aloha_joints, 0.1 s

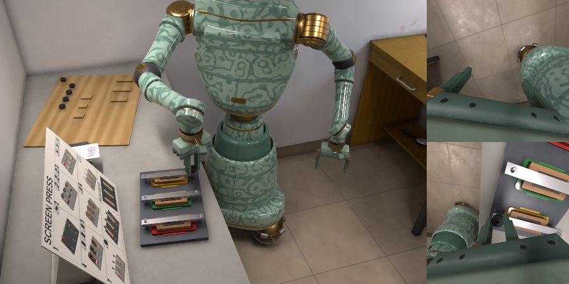R joints 81 11 -71 67 106 -118 41, 585 -67 861, 1 0 -100, 77 -63 1, 24. L joints -41 27 5 97 43 -55 13, 83 406 527, 1 0 -100, 0 -100 0, 110. Torso joints 267. Base. Camera 1544 232 1744, -77 -19 -61, -23 97 0
[-0.713, 0.472, 0.091, 1.696, 0.752, -0.953, 0.220, 1.00, 1.422, 0.193, -1.240, 1.167, 1.850, -2.057, 0.708, 0.21, 0.267, 0.000, 0.000, 0.000]

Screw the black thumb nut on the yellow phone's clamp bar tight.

[-0.713, 0.472, 0.091, 1.695, 0.752, -0.952, 0.219, 1.00, 1.450, 0.203, -1.294, 1.175, 1.870, -2.011, 1.198, 0.19, 0.267, 0.000, 0.000, 0.000]
